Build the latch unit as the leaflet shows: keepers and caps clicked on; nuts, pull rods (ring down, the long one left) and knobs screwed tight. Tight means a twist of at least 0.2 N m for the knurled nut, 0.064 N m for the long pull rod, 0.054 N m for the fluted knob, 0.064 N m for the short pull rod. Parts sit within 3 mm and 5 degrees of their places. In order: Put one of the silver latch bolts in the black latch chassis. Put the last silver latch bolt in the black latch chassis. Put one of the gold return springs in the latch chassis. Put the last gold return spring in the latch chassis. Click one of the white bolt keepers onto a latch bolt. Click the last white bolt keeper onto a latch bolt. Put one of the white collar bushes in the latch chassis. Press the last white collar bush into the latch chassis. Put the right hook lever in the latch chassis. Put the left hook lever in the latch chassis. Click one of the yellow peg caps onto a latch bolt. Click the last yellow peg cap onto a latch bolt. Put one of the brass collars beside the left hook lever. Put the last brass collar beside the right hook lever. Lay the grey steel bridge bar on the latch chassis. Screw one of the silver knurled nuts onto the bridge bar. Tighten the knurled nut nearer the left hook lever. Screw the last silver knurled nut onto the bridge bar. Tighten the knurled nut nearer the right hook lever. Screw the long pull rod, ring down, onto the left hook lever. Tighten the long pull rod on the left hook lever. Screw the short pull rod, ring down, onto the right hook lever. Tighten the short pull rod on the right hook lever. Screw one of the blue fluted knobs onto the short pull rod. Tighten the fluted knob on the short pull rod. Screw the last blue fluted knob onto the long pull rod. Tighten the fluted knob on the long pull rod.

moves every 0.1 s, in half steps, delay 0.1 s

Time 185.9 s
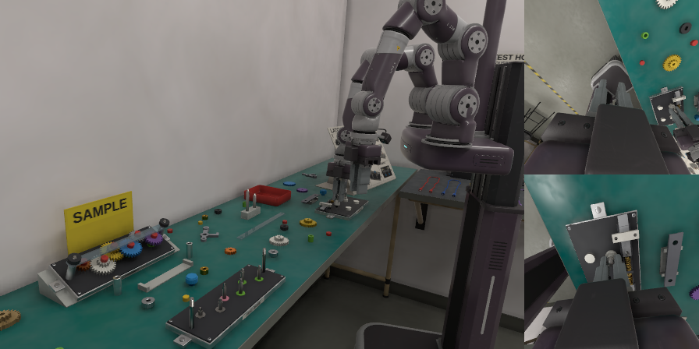C514 R570600576493599489414500552012e597478590 L567569497500600500462500593020e596449506

R503498501500500500500
hold
hold
hold
hold
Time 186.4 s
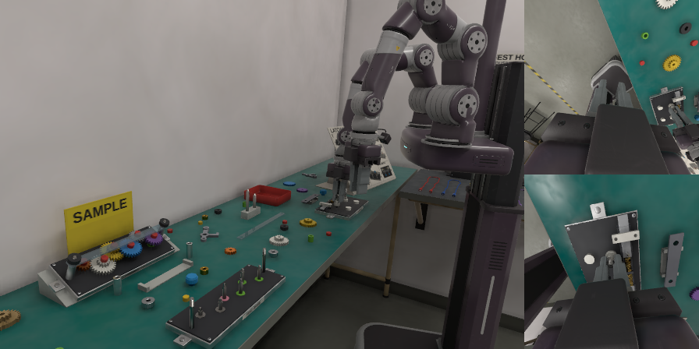C514 R570601576493599490414499552012e596478589 L566569497500600500462500593020e596449506

hold
R503498501
R504500500
hold
R504500502
hold
R502500503
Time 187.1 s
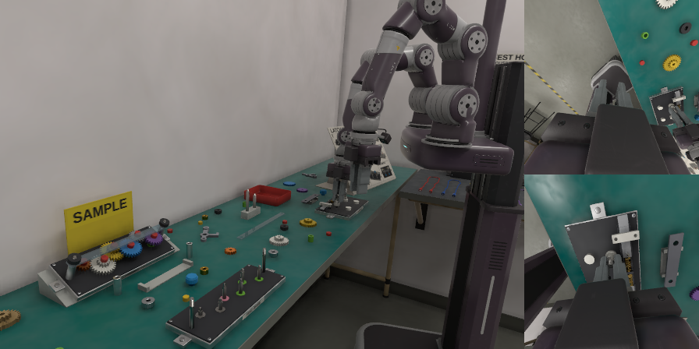C514 R570601576493599490414499552012e597479589 L567569497500600500462500593020e596449506

hold
R501500502
hold
R502500499
R503500501
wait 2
R503502501
